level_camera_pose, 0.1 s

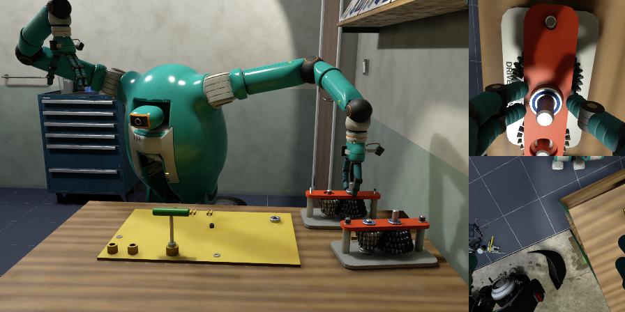R -562 106 1424, 0 100 0, 90 0 -44, 126, tips 0 -75 146, 12 74 147, -12 74 147. L 357 399 1201, 0 100 2, -2 2 -100, 36, tips 0 27 146, 12 -25 147, -12 -26 147. Base. Camera 507, 0 24 97, 100 -1 0
R359526606500600500590500456126t500500500i500500500m500500500 L589600550500600502498502400036t500500500i500500500m500500500 B500500500

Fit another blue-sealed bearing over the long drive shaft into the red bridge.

L589598551500600501498501400036
